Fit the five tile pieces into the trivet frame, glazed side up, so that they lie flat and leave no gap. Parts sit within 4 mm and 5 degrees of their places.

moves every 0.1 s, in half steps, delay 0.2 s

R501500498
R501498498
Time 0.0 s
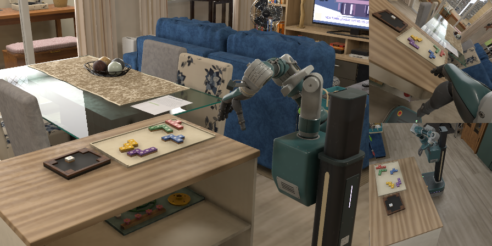C521 R538646638500600501443500582096t515488623i521606624m504606625r487607622l472604602e593611689

R501492498e500492500
R503482499e500482500
R503474499e500474500
R503468499e500468500
R501460498e500462500
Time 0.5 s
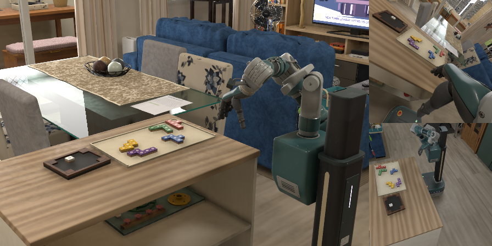C521 R538643638500600501443500582096t515488623i521606624m504606625r487607622l472604602e593608689

R501454498e501456498
R501500498e499494502
Re499520502
hold
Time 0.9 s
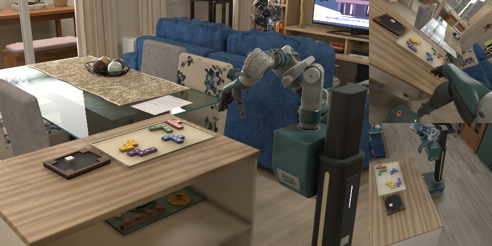C521 R538635638500600501443500582096t515488623i521606624m504606625r487607622l472604602e593602689

hold
hold
hold
B500503502
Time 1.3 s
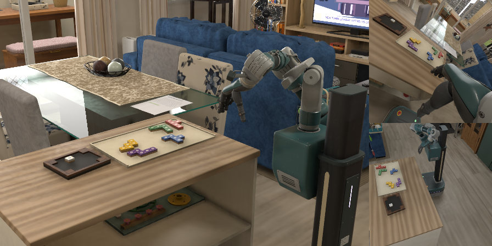C521 R538638638500600501443500582096t515488623i521606624m504606625r487607622l472604602e593604688

B499512508
B498525515
B496537523
B495547529
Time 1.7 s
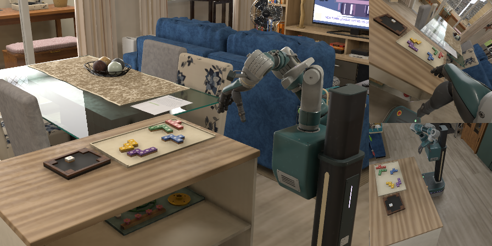C521 R536638636500600500442500581096t515488623i521606624m504606625r487607622l472604602e588604685

B494554534
B493559536
B493560537
B493558536
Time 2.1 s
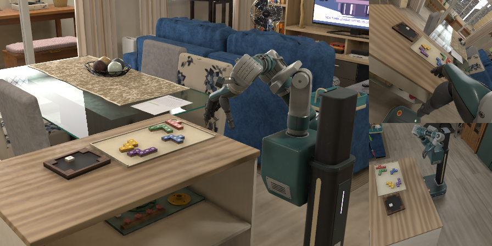C521 R521638615500600501435500576096t515488623i521606624m504606625r487607622l472604602e568604667

B494553533
B495546529
B496538523
B497527517
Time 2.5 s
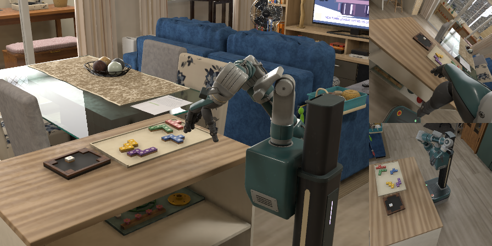C521 R505638588500600501427500569096t515488623i521606624m504606625r487607622l472604602e548604647

R505498503 B499514509
B501507506
B503511511
B505523524
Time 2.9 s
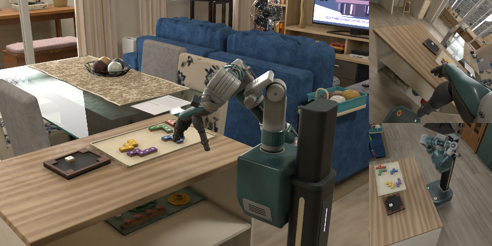C521 R500638577500600501424500565096t515488623i521606624m504606625r487607622l472604602e541604640

B507538537
B509549547
B510556553
B511559557
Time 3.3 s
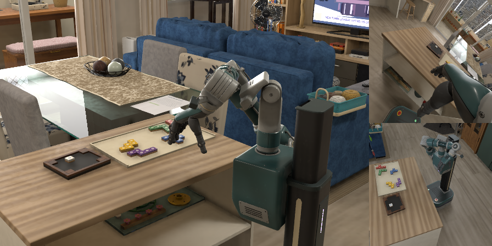C521 R494638565500600500420500559096t515488623i521606624m504606625r487607622l472604602e526604627

B510559557
B510555554
B508548547
B507538538
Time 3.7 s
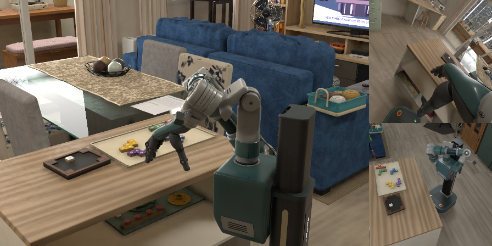C521 R480638535500600501411500545096t515488623i521606624m504606625r487607622l472604602e503604602

B505527527
B503514514
hold
hold
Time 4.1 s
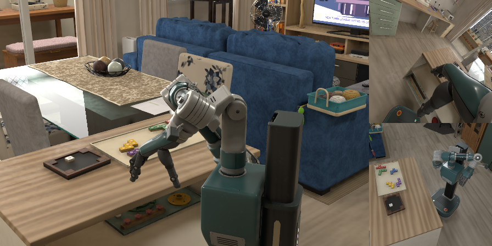C521 R475638515500600501407500536096t515488623i521606624m504606625r487607622l472604602e492604588

hold
hold
hold
hold
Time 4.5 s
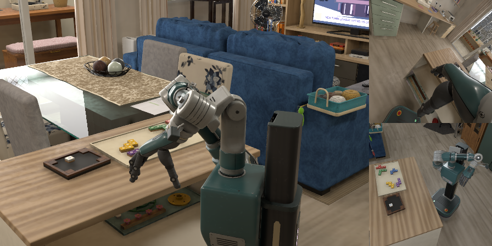C521 R475638516500600501407500536096t515488623i521606624m504606625r487607622l472604602e493604588

hold
hold
hold
Ri501500500r500489501l500498501
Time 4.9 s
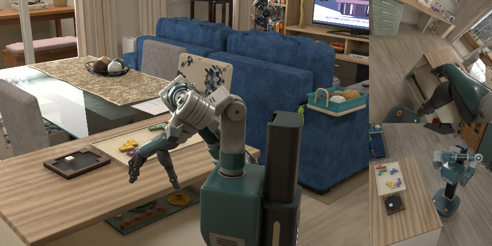C521 R475638516500600501407500536096t515488623i521606624m504606625r487607622l472604602e493604588

Ri502500500m501500500r500458494l502476507
Rm502500500r502436467l506446496
Ri502500500m502500500r503447447l507438468
Rr502475452l504460454
Rl502487464
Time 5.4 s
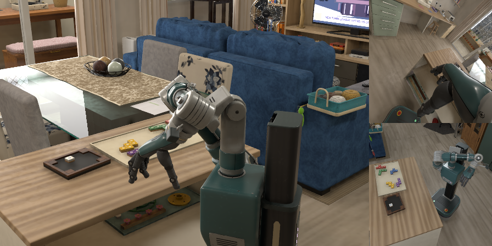C521 R475638516500600501407500536096t515488623i523605624m505606625r488552605l476565606e492604588

hold
Ri500498501r500500498l501501494
R501502514500506500500t500502501i500497501m500499500r500500499e505494512
R499508536500514500500t500509503i500494502m500495501r500500498e515484531
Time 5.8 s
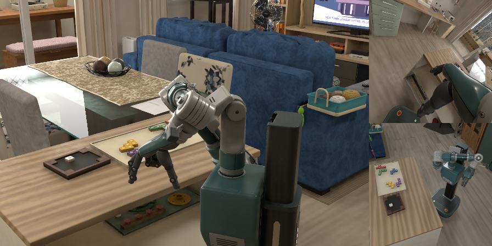C521 R475638516500600501407500536096t515488623i524605624m506606625r490540567l478539563e492604588

R497514566500522500500t500503501i500498501m500499500r500500499e532472555
R495518590500532500500t500511502i500496501m500493500r500500498l500500498e552462573
R493522607500538500500t500497499i500503499m500501499r500500501l500500499e568458577
R494522610500540500500r500500501e560470575
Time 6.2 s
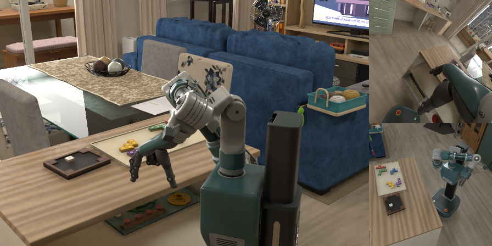C521 R474640525500600501412500547094t515493625i524601626m506603626r490540566l479539560e499599598

R494522610500540500500e534488572
R492524609500542500500i500503499e517502570
R490526608501542498500e513508570
R492524609501540498500
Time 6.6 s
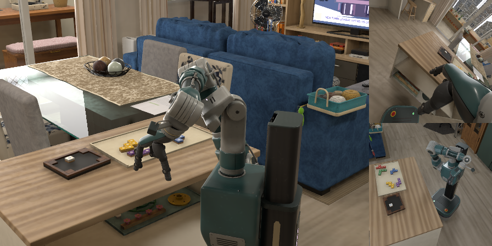C521 R472645549500600500429500570096t515491624i524602625m506604625r490540566l478539559e508596614

R492524609503540499500
R492524609502540501500
R491526606502540501500e535506557
R491526606503540499500e545504551
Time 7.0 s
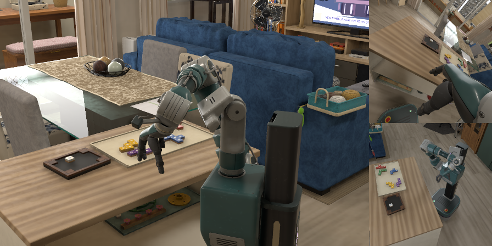C521 R470651573500600500453500588096t515490624i524602626m506604625r490540566l478539559e511599630

R492524604501540498500e536512551
R491524606500540500500
R490526608502540501500e523524555
R491526606503540499500e533514540
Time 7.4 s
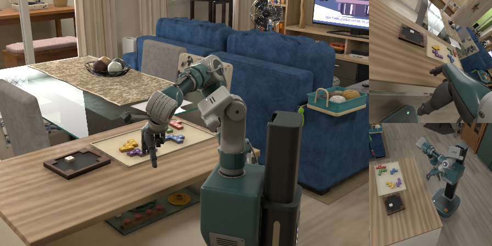C521 R468656596501600500480501598096t515490624i524602626m506604625r490540566l478539559e518601642

R491526606503540499500e530514537
R491524606502540501500e522524544
R490526608502538501500e513532548
R490528608502538501500e510534544
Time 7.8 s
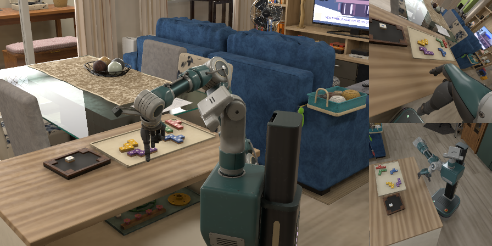C521 R466662619501600500509500600096t515490624i524602626m506604625r490540566l478539559e524606651

R491528606502540501500
R491528606502540501500
R491528606503540499500
R489530605503540499500
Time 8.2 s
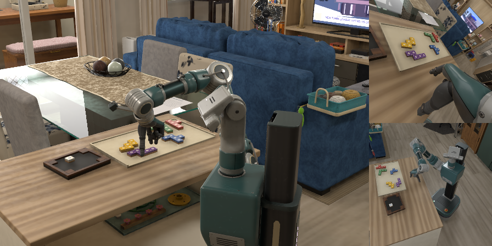C521 R464668642501600499537500593096t515490624i524602626m506604625r490540566l478539559e526613660

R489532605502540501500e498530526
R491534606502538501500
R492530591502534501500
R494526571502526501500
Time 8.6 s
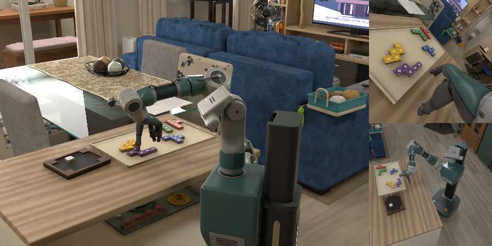C521 R462675665501600499562500578096t515490624i524602626m506604625r490540566l478539559e526620666

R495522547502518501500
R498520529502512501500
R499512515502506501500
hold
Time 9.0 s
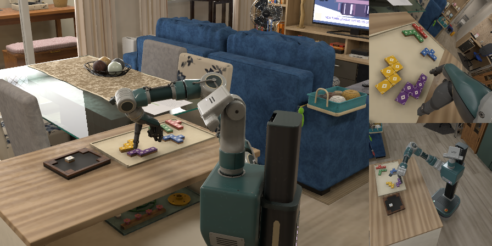C521 R461680679501600499575500566096t515490624i524602626m506604625r490540566l478539559e524624669

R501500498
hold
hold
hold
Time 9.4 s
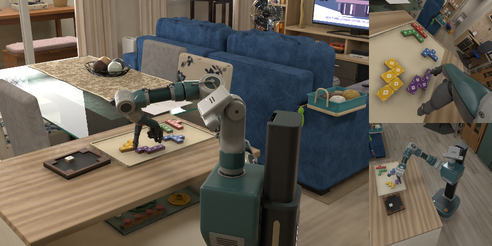C521 R461682680501600500576500565096t515490624i524602626m506604625r490540566l478539559e523625669

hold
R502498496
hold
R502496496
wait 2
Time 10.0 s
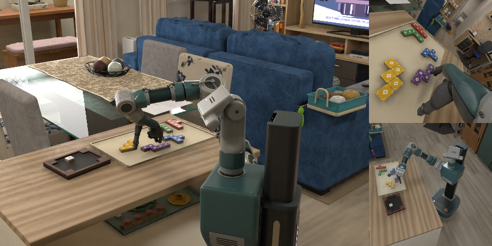C521 R461681680500600500576500565096t515490624i524602626m506604625r490540566l478539559e524625669

R508490506500502500500
R520484518
R536484535500504500500e534502509
R545490547501504498500e542502511
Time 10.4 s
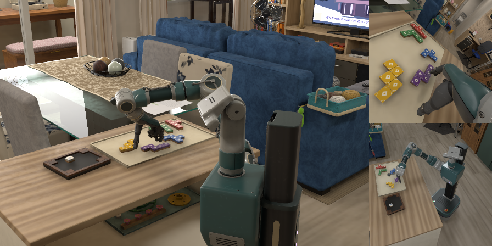C521 R463680682500600500577500564096t515490624i524602626m506604625r490540566l478539559e526625670

R542498545503504499500e538508514
R532506533e529514513
R522510518500502500500e518512509
R513512509500502500500e510510507
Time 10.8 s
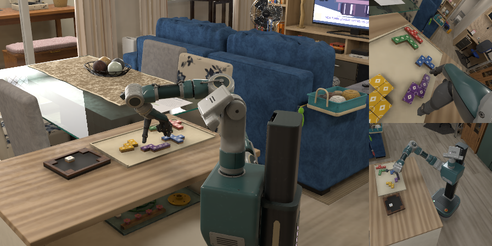C521 R471679691501600501578499562096t515490624i524602626m506604625r490540566l478539559e533626672

hold
hold
hold
R501516498501500498500
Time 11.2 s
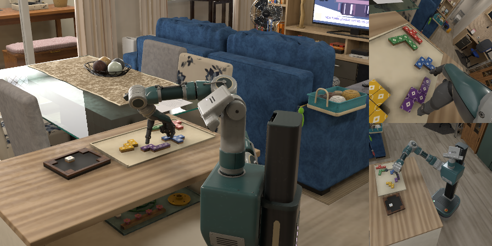C521 R473681693501600500579499562096t515490624i524602626m506604625r490540566l478539559e535627673

R500532500503500499500
R500534500
R501524498
R502512496
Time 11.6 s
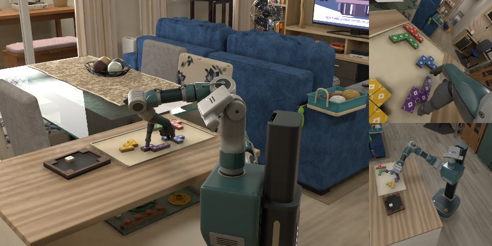C521 R472686693501600501579498562096t515490624i524602626m506604625r490540566l478539559e534629674

hold
hold
Rt500505501i500500499m500496501
Rt500507501i500498500m500494501
Rm500494500
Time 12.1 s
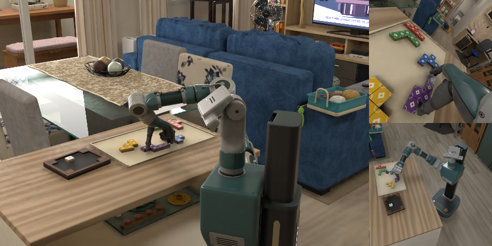C521 R473688693501600501579498562096t515491624i524601626m506603625r490540566l478539559e534630674

Rt500505500i500502499m500496500
Rt500503500i500507498m500496500
Rt500503500m500495500
Rt500504500
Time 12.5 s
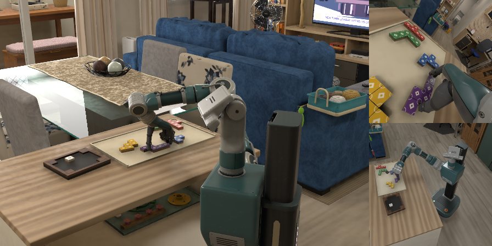C521 R473688693501600501579498562083t515499625i523597627m506597625r490540566l478539559e534630674

Rm500501500
Rt500502500i500501500m500499500
Rt500506501i500498501m500496500r500501498l501500499
R501500498t500509501i500496501m500492500r500500497l501500497
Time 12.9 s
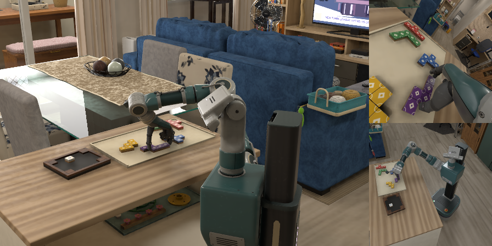C521 R473688693501600501579498562084t515501625i523602625m506596625r490540566l478539559e534630674

Rt500510501i500495501
Rr500500497
Rr500500497l501500498
Rm500493500l500500498
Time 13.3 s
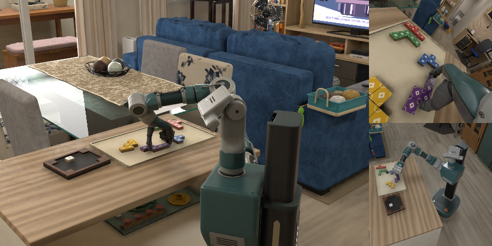C521 R473688693501600501579498562079t515502625i523596627m506595625r490540563l479540556e534630674

Rr500500497l500500498
Rl500500498
R501498498
R501494498r500501497l500501498
R501486498
R501474498t500507500i501504499m500495500l500501498
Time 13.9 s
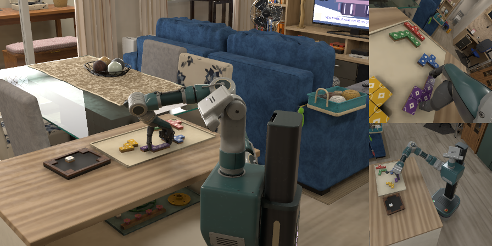C521 R473687693501600501579498562078t515502625i523596627m506594625r490540559l479540553e534630674

R501468498i501504499r500502500l500501500
R500478496t500503500i500502499m500498500
R500490496t500497499i500506498r500499509l501498508
Rt500500499i500504498m500495500
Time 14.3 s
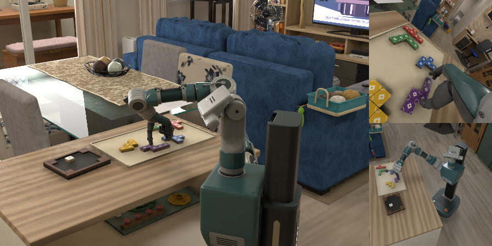C521 R472682693501600501579498562068t515509625i523595627m506589625r490542557l478541552e534628673

Rt500501499i501505498m500495500
Rt500499500i501501498m500499500
Rt500487500i501502498m500513500
Rt500482500i500507498m500519500
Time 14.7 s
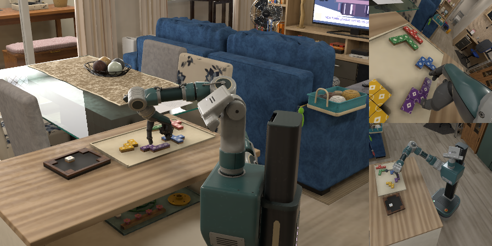C521 R472682693501600501579498562065t515510624i524596627m506584625r490540566l479539560e534628673

Rt500482499i500508499m500518500
Ri500507499
hold
hold
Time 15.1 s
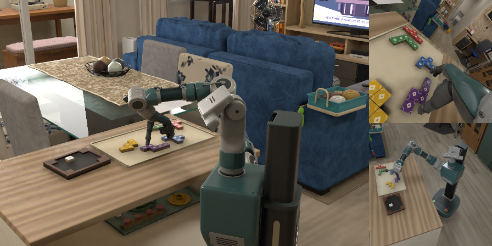C521 R472682693501600501579498562096t515490624i524604625m506604626r490540566l479539560e534628673

hold
R502514496
R500526496
R499528497498502499500
R499520497e495504502
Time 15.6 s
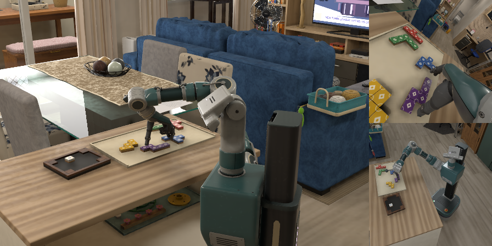C521 R472684693501600501579498562096t515489623i524605625m506605626r490540566l479539560e534629674

R501510498500500500500e498500499
hold
hold
hold
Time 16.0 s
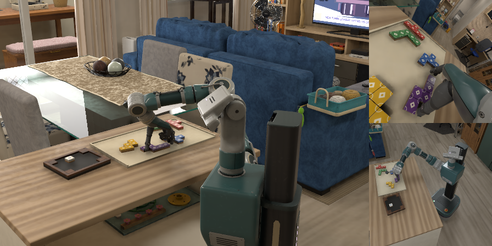C521 R472688693502600501579498561096t515489623i524605625m506605626r490540566l479539560e533629674

Rt500506501i500497501m500498500
Rt500508501i500495501m500496500
Rt500508501
Rt500505500i500496500m500496500
Rt500505500i500496500m500496500
Rm500496500
